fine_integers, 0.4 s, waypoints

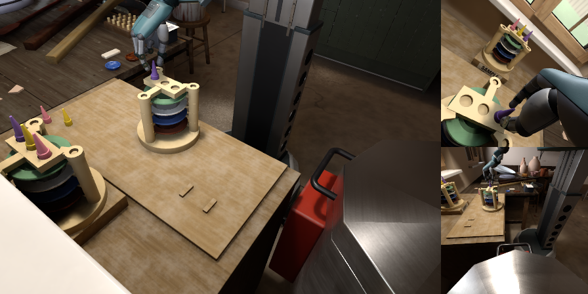R 474 -58 936, 0 1 -100, 98 -19 0, 9, tips 15 30 124, 15 65 126, 6 43 72. Camera 912 448 1294, -60 -40 -70, -60 80 5
47408,-5765,93614,-24151,-19993,-101,904,1493,2986,12442,1511,6479,12572,605,4302,7219

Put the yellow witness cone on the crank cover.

50393,-10310,97599,-24961,-19017,-124,1270,1492,2679,12442,1510,6677,12571,603,4312,7391
